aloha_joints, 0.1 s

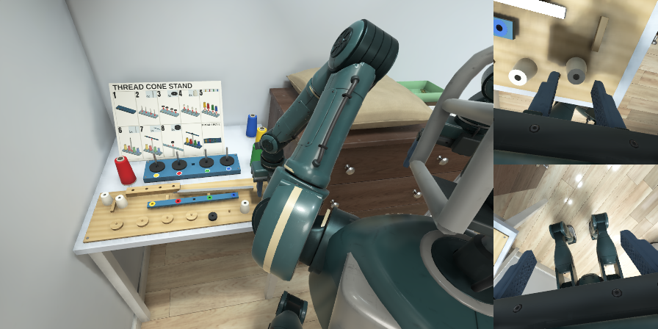R joints 123 19 -87 100 -57 98 -97, 352 -21 1063, 0 0 -100, 0 -100 0, 110. L joints 143 -6 147 134 58 28 -39, 295 354 828, 0 0 -100, 65 -76 0, 43. Torso joints 282. Base. Camera -216 168 1417, 66 35 -66, 50 -87 4
[2.496, -0.107, 2.558, 2.338, 1.009, 0.496, -0.683, 0.39, 2.147, 0.338, -1.523, 1.738, -0.991, 1.702, -1.688, 1.00, 0.282, 0.000, 0.000, 0.000]

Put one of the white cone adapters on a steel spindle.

[2.413, -0.106, 2.562, 2.327, 1.162, 0.489, -0.812, 0.39, 2.147, 0.338, -1.523, 1.738, -0.990, 1.702, -1.688, 1.00, 0.282, 0.000, 0.000, 0.000]
